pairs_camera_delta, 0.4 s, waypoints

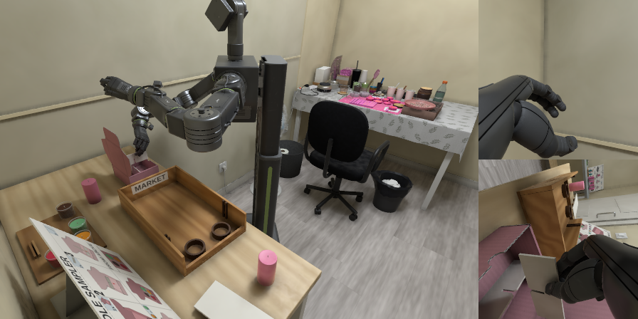R -453 -29 1151, -39 92 -2, 72 29 -63, 0, tips 13 33 105, 20 45 106, 5 44 106, -8 34 51, -18 34 46. L -453 -253 925, -68 -2 74, 64 48 60, 34, tips 13 -16 105, 20 -62 106, 5 -62 105, -8 -34 56, -18 -33 50. Base. Camera 682, 1 -86 -51

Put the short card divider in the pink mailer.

R: position x=-1 y=+11 z=+3 rotation rx=+1.3 ry=-2.3 rz=+3.2 thumb thumb_x=+0 thumb_y=+8 thumb_z=-2 index index_x=-1 index_y=-3 index_z=-1 middle middle_x=+0 middle_y=-4 middle_z=-2 ring ring_x=+0 ring_y=+0 ring_z=+0 little little_x=+0 little_y=+0 little_z=+0 | L: position x=+0 y=+0 z=+0 grip=-1 thumb thumb_x=+0 thumb_y=+0 thumb_z=+0 index index_x=+0 index_y=+0 index_z=+0 middle middle_x=+0 middle_y=+0 middle_z=+0 ring ring_x=+0 ring_y=+0 ring_z=+0 little little_x=+0 little_y=+0 little_z=+0 | base forward=+0 left=+0 turn_left=+0.0
